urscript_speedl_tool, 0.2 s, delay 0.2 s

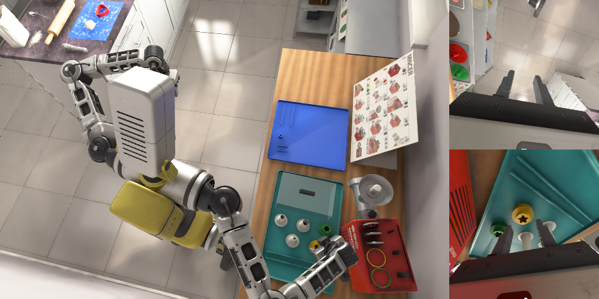R 252 1161 123, -14 97 22, -85 0 -53, 48. L -308 950 706, 0 100 0, -99 0 17, 40. Base. Camera 2076, -8 90 42, 100 9 0

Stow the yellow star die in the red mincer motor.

speedl(in_tool([0.013, 0.000, 0.041, 0.00, 0.00, 0.00]), a=5) # right
rq_move(144) # right
speedl(in_tool([0.000, 0.000, 0.000, 0.00, 0.00, 0.00]), a=5) # left
rq_move(162) # left
set_base([0.000, 0.000, 0.00])
